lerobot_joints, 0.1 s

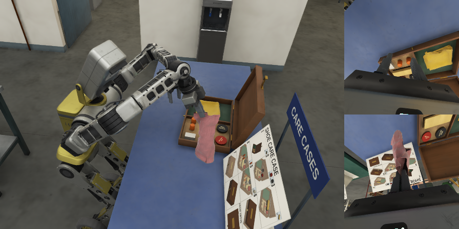R joints 136 10 -102 58 109 -91 46, 539 -58 355, 48 0 -88, 0 100 0, 2. L joints 121 67 -93 121 110 -95 22, 365 244 163, 16 -11 -98, 57 82 0, 50. Torso joints 281. Base. Camera 591 -847 1037, -16 73 -66, 97 24 3
{"right_j1.pos": 135.8, "right_j2.pos": 9.7, "right_j3.pos": -102.3, "right_j4.pos": 57.6, "right_j5.pos": 109.4, "right_j6.pos": -91.3, "right_j7.pos": 46.2, "right_grip.pos": 2, "left_j1.pos": 121.3, "left_j2.pos": 66.9, "left_j3.pos": -93.2, "left_j4.pos": 120.9, "left_j5.pos": 110.0, "left_j6.pos": -95.0, "left_j7.pos": 21.8, "left_grip.pos": 45, "t1.pos": 280.9, "forward.pos": 0.0, "left.pos": 0.0, "turn_left.pos": 0.0}

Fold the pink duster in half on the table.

{"right_j1.pos": 135.9, "right_j2.pos": 9.6, "right_j3.pos": -102.3, "right_j4.pos": 57.6, "right_j5.pos": 109.4, "right_j6.pos": -91.4, "right_j7.pos": 46.4, "right_grip.pos": 0, "left_j1.pos": 121.4, "left_j2.pos": 67.0, "left_j3.pos": -93.2, "left_j4.pos": 121.0, "left_j5.pos": 109.9, "left_j6.pos": -94.9, "left_j7.pos": 21.8, "left_grip.pos": 45, "t1.pos": 280.9, "forward.pos": 0.0, "left.pos": 0.0, "turn_left.pos": -4.8}
